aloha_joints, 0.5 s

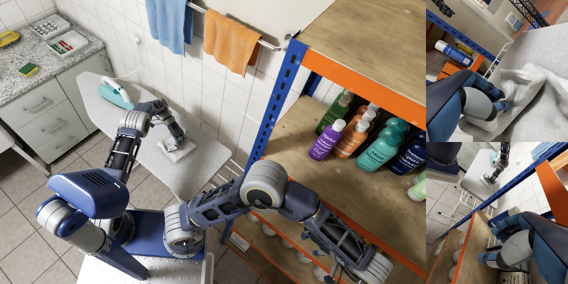R joints 76 30 -41 90 38 100 -153, 167 -547 1249, 0 0 -100, 86 51 0, 37, tips 12 14 105, 18 64 105, 3 65 105, -11 64 102. L joints -6 77 0 55 40 85 -146, 710 -34 928, -15 -21 -97, 66 70 -25, 0, tips 13 -30 104, 17 -40 105, 4 -38 105, -11 -38 102. Torso joints 692. Camera -32 -202 2106, 54 -1 -84, 7 -100 6
[-0.104, 1.352, -0.002, 0.966, 0.700, 1.485, -2.540, 0.00, 0.013, -0.030, 0.104, 0.017, -0.040, 0.105, 0.004, -0.038, 0.105, -0.011, -0.038, 0.102, 1.323, 0.527, -0.711, 1.579, 0.663, 1.749, -2.673, 0.46, 0.012, 0.014, 0.105, 0.018, 0.064, 0.105, 0.003, 0.065, 0.105, -0.011, 0.064, 0.102, 0.692]

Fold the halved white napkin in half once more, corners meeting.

[-0.148, 1.184, 0.031, 1.195, 0.717, 1.398, -2.534, 0.00, 0.017, -0.061, 0.087, 0.016, -0.022, 0.095, 0.004, -0.028, 0.099, -0.011, -0.039, 0.102, 1.323, 0.526, -0.711, 1.579, 0.663, 1.749, -2.672, 0.46, 0.013, 0.014, 0.105, 0.018, 0.064, 0.105, 0.004, 0.065, 0.105, -0.011, 0.064, 0.102, 0.692]
